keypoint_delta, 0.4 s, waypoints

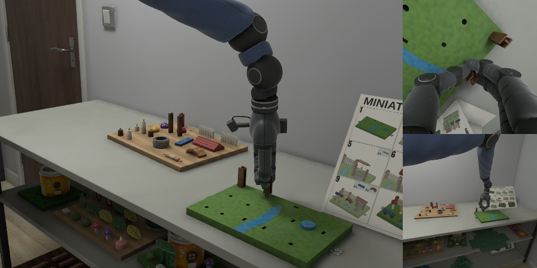R 162 408 952, 8 99 11, 13 -12 98, 0, tips 0 -11 176, 15 2 175, -15 16 178. Base. Camera 475, 1 30 95, 100 -2 0

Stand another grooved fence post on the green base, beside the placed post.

R500507500499500499499500499t500518491i500490495m500478491 B500500500
